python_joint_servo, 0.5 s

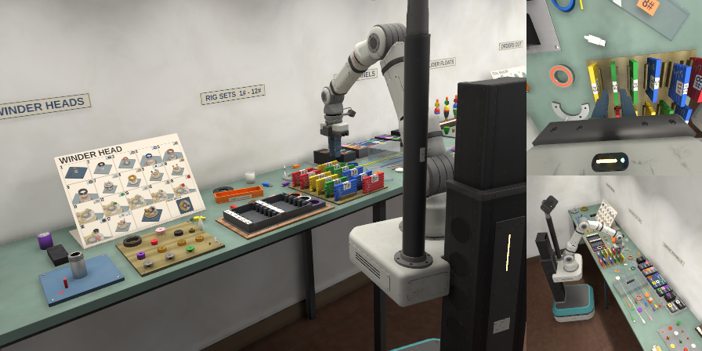R joints -4 23 101 0 56 77, 576 39 102, 0 0 -100, -96 -29 0, 21. Torso joints 383. Base. Camera -875 728 509, 93 -25 -28, -29 -95 -8
arm.servo_j([-0.075, 0.397, 1.767, -0.002, 0.977, 1.347])
arm.gripper.move(0.021)
torso.move(0.383)
base.move(0.000, 0.000, 0.000)

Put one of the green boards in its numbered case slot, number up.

arm.servo_j([-0.073, 0.411, 1.785, -0.001, 0.944, 1.343])
